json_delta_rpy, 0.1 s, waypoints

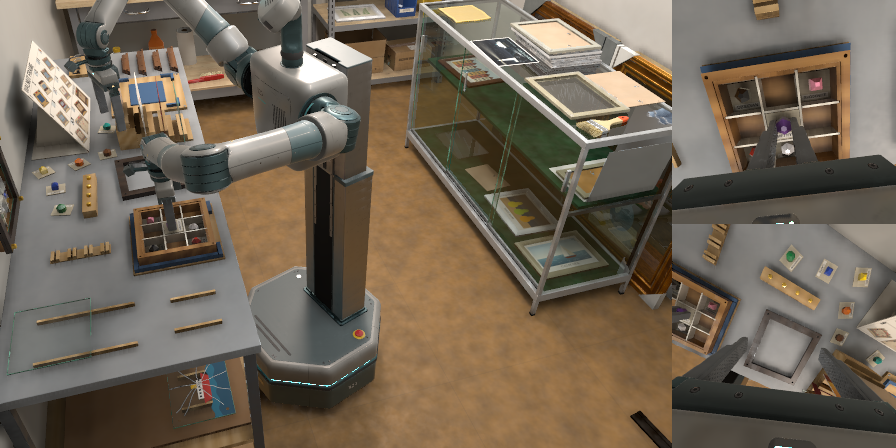R 482 -362 254, 0 0 -100, 0 -100 0, 128. L 482 -25 57, 0 0 -100, -35 -94 0, 24. Base. Camera 976 1361 1190, -49 -61 -63, -79 61 2

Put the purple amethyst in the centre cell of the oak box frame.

{"right": {"position": {"x": 0.1, "y": 0.0, "z": 0.0}, "rotation": {"roll": -0.1, "pitch": -0.1, "yaw": 0.0}}, "left": {"position": {"x": 0.0, "y": -0.6, "z": -9.5}, "grip": 0.00}, "base": {"forward": 0.0, "left": 0.1, "turn_left": 0.0}}
